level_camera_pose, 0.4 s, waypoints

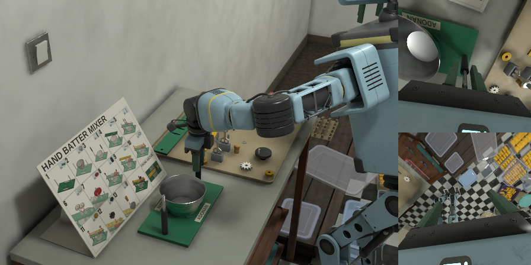R 676 721 2006, 0 100 0, 77 0 64, 110. L 3 977 1356, 0 100 -1, 38 1 93, 28. Base. Camera 1067, 0 53 85, 100 -1 0
R669680751500600500577500564110 L501744589500600499538501593028 B500500500

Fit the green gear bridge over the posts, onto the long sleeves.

L501730589500600499538501592028
